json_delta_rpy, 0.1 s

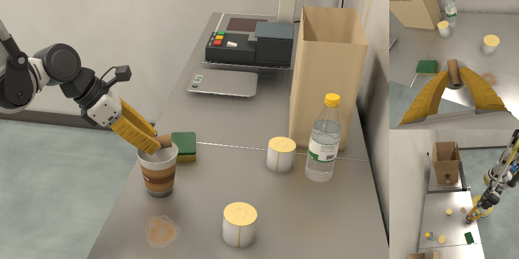R 437 472 135, 59 26 -76, 41 -91 0, 27. Camera 677 -261 666, -17 82 -55, 98 20 0

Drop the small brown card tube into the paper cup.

{"arm": {"grip": 0.60}}
